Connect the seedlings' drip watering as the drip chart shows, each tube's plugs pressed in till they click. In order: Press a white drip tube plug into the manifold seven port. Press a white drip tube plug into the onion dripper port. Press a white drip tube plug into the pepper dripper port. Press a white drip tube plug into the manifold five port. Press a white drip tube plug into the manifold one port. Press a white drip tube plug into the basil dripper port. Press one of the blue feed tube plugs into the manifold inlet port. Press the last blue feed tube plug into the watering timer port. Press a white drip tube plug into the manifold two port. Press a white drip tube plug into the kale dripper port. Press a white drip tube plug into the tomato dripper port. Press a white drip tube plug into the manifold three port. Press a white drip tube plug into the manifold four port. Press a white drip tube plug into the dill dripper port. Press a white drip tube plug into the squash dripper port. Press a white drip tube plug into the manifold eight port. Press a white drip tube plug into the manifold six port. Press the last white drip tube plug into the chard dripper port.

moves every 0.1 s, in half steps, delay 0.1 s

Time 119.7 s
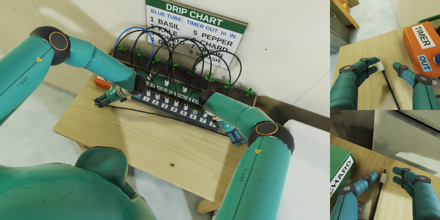C562 R580700331565571474492472404034t500474646i512525646m488525646e561613290 L442702371434573519553528580034t500526646i512476646m488475647e432602348

hold
L500500500501500502500
hold
hold
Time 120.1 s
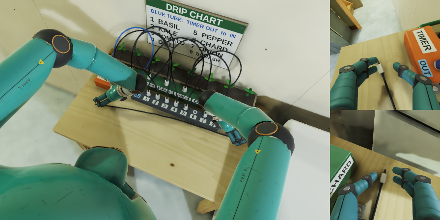C562 R580700331565571474492472404034t500474646i512525646m488525646e561613290 L441702372432571518551528581034t500526646i512476646m488475647e433604348

L499500498500496500500
L498500494500492500500
L496500488500488500500
L495500484500484500500
